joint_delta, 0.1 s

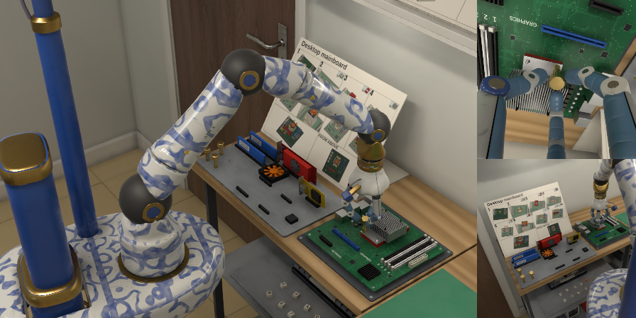R joints -3 37 -13 91 10 53 -102, 565 -53 74, -1 0 -100, 2 100 0, 25, tips 0 -21 146, 17 10 146, -18 10 147. Torso joints 536. Base. Camera -156 -1246 1212, 27 77 -57, 94 -35 -4

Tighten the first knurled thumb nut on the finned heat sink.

R500501499499501500503497t500502500i498499500m503498500
